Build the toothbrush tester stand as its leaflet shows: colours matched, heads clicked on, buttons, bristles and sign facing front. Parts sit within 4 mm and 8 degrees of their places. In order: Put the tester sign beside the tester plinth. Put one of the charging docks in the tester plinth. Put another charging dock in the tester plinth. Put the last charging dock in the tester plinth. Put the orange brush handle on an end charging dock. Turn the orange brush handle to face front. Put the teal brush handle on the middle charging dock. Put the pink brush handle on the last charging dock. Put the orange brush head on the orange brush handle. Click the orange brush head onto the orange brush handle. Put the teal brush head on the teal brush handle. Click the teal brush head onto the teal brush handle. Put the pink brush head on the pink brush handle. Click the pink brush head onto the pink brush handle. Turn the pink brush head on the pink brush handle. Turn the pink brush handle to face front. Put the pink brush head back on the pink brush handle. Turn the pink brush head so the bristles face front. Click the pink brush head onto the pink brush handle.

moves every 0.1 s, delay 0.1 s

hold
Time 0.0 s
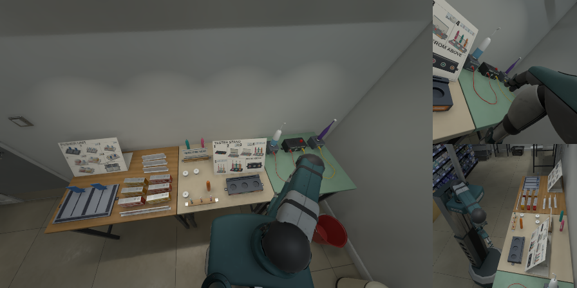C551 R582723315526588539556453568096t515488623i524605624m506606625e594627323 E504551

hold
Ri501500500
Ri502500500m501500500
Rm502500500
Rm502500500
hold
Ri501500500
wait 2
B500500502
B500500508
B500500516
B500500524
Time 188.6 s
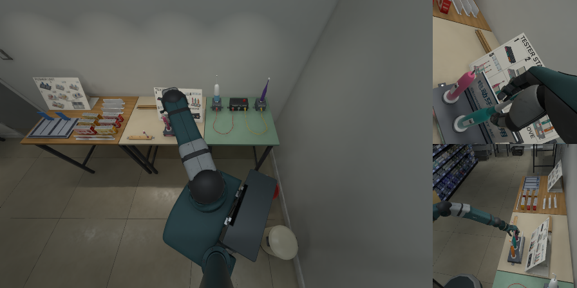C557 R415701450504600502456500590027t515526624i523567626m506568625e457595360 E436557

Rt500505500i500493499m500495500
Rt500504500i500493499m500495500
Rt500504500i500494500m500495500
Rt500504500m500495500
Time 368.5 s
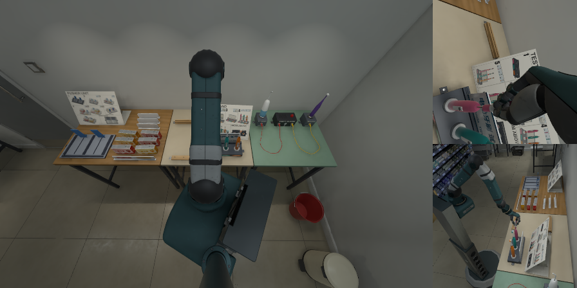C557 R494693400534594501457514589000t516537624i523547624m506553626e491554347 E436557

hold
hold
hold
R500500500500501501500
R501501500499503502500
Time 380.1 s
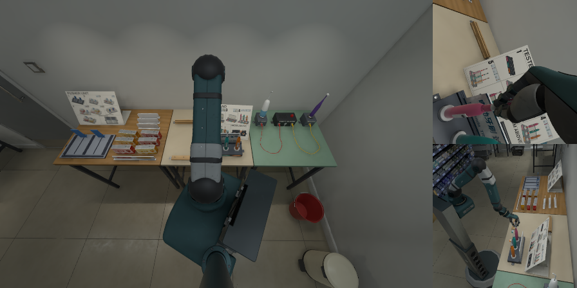C557 R494697399528596510467500594000t514539625i523550626m506557626e492559351 E436557

Rt501480499i501524499m500519499
Rt501485500i500521498m500515500
Ri500512499m500506500
hold
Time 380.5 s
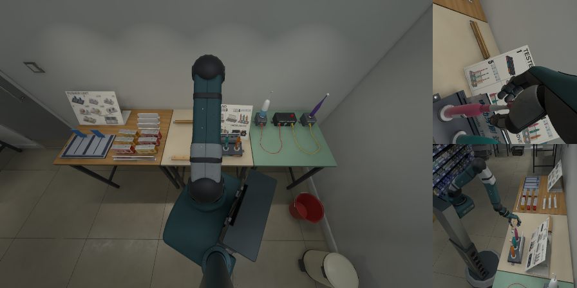C557 R494697399528596510467500594036t515522624i524571625m506574625e492559351 E436557

hold
R500500500500502501500
R501500501499505503500
R501500501498508506500
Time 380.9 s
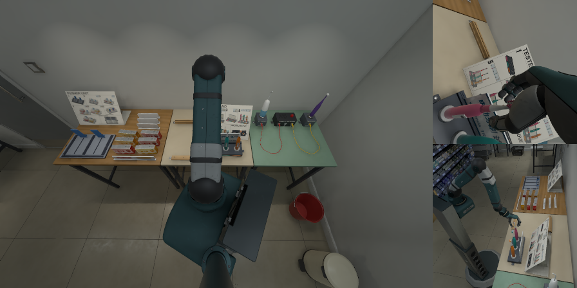C557 R494697399527596509469500595037t515521625i524572625m506573625e492559351 E436557

R501499501498511508500
R501499501498512509500
R502500501498513510500
R502500502499514510500
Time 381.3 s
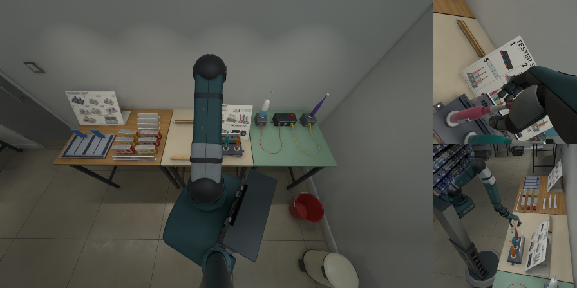C557 R494697399515599503485500599037t515521625i524572625m506573625e493559350 E436557

R502500501499514510500
R502500500500514510500
R502499500501514510500
R502500500501514510500
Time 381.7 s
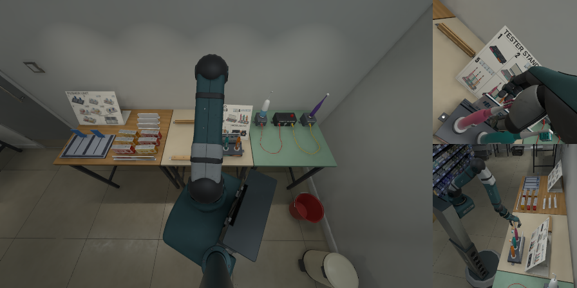C557 R495697399498600501510500600037t515521625i524572625m506573625e495559350 E436557

R502500500501514510500
R501500500502513509500
R501500500502512508500
R501500500502509507500
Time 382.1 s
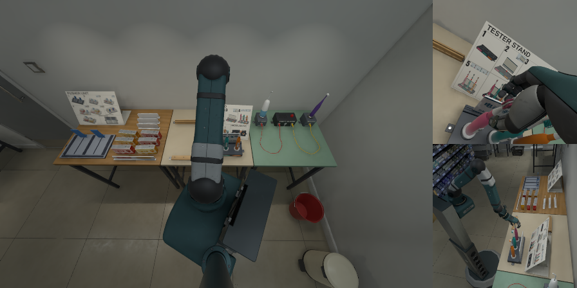C557 R495697399486599504528500596037t515521625i524572625m506573625e496559350 E436557

R501500500502507505500
R501501500501504503500
hold
hold
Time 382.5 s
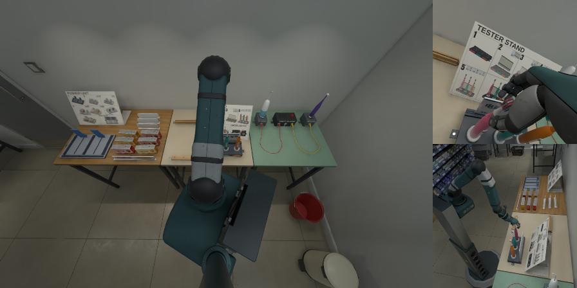C557 R495698400480598508536500593037t515521625i524572625m506573625e496560351 E436557

hold
R501499497501501500500
R502499496t500506500i500495500m500495500
R502499497
Rt500506500i500495500m500495500
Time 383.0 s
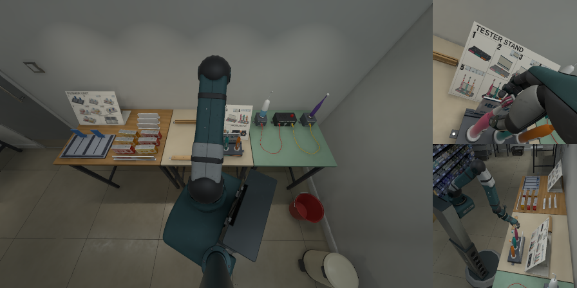C557 R495697399480598509537499593035t515522625i524572625m506572625e497560351 E436557

R500500500t500505500i500495500m500495500
Rt500505500i500495500m500495500
Rt500505500i500495500m500495500
Rt500505500i500495500m500495500
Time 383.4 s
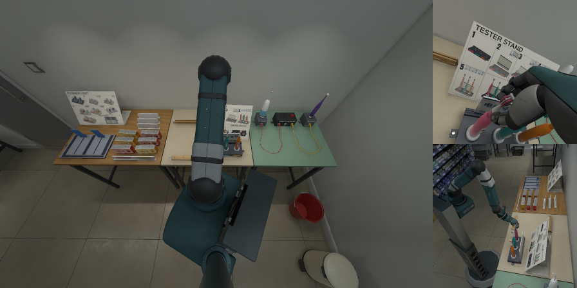C557 R495697398480598509537499593021t515529625i524565625m506565625e497560351 E436557

Rt500505500i500495500m501495500
Rt500505500i500495500m501495500
Rt500505500i500495500m500495500
Rt500505500i500495500m500494500
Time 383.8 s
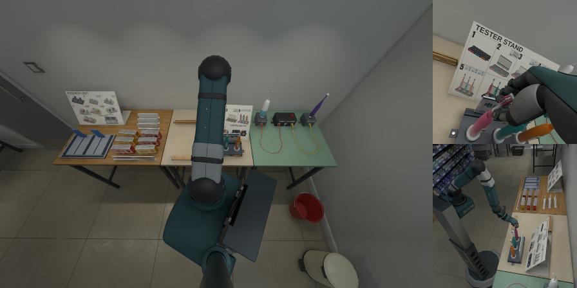C557 R495697398480598509537499593009t516535625i524559625m507559626e497560351 E436557

Rt500505500i500495500m500494500
Rt500505500i500494500m500494500
R499501500t500504498i499499499m500498498
R498502501500499500500t500506497i499499498
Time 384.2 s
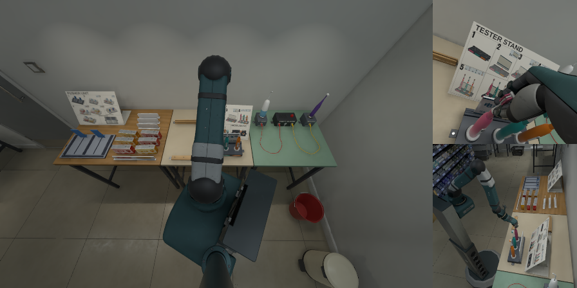C557 R495697398480598509537499593001t516538625i525554626m507554627e497560351 E436557

R498502501499496498500
R498501501498493495500
R498500500498490493500m499497499
R498500500498488492500
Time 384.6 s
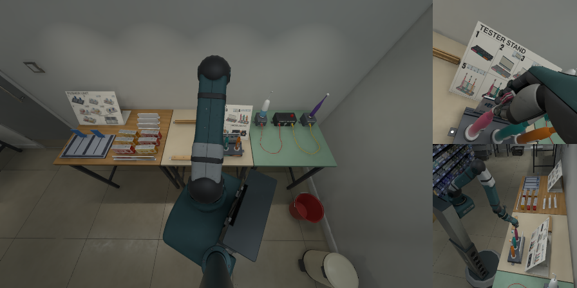C557 R495697399484598506532499595001t516539624i524555625m507555625e496560351 E436557

R498500500498488491500
R498500500498488492500t500502500i499498500
R498500501498488491500m500498499
R498500501499487491500
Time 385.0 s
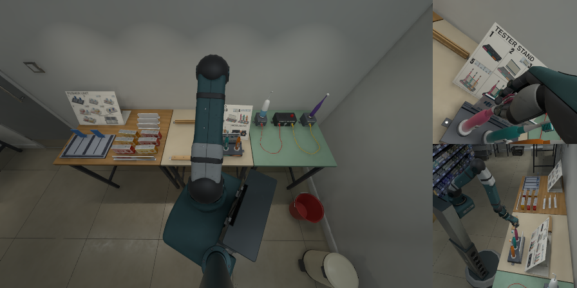C557 R495697399496600501514499599000t516540624i524555625m506554625e495559350 E436557

R498500500500487491500t500503499
R498500499500488491500
R498501499501488491500
R498501500501488491500
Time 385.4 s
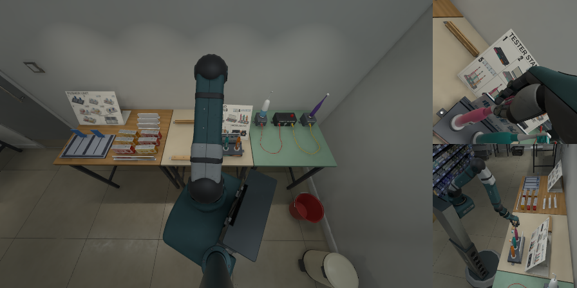C557 R495697399509600501494500600000t516539624i524555625m506554625e494559350 E436557

R498501500501488491500
R498501499502489492500
R499500499502491493500
R499500499501494495500
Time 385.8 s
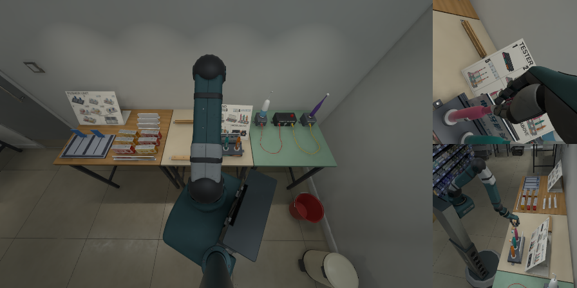C557 R494698399522597506476499597000t516539624i524555625m506554625e493559351 E436557

R500501500500497498500
R500500500500499499500
hold
hold
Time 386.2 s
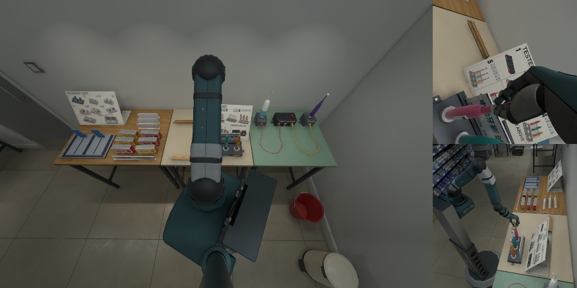C557 R494698399526596509470500595000t516539624i524555625m506554625e492560351 E436557

hold
R501499500500501500500
R501498500499503502500
R501498500499506504500
R501499501499509506500
R501499501498511508500
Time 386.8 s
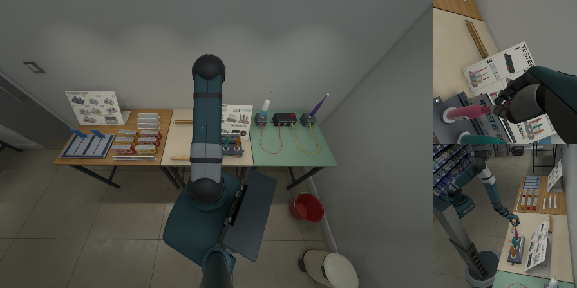C557 R494697398523597507474500597000t516539624i524555625m506554625e493559350 E436557

R502499501498511508500
R502499501499511508500
R501500500500511508500
R501500500500510507500
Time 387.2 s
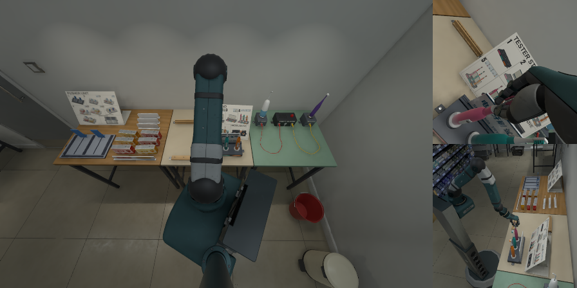C557 R495697399512599501491500600000t516539624i524555625m506554625e494559350 E436557

R501499500500508506500
R501499500500506504500
R501500500500503502500
hold
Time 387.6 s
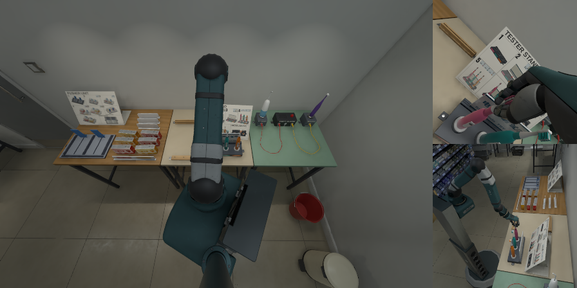C557 R495697399503600500503500600000t516539624i524555625m506554625e495559350 E436557

hold
hold
R500500499
R499502499
R499502499500497498500
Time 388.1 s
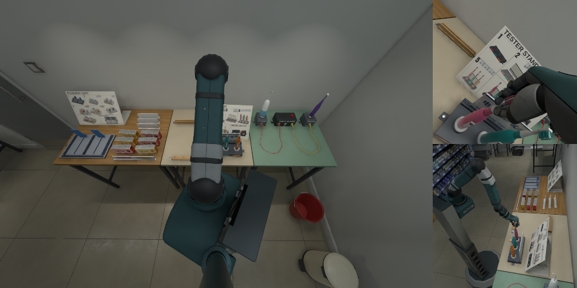C557 R495697399502600500504499600000t516539624i524555625m506554625e495559350 E436557

R499501500500493495500
R498501500500490493500
R498501499500488492500
R498501499501487491500
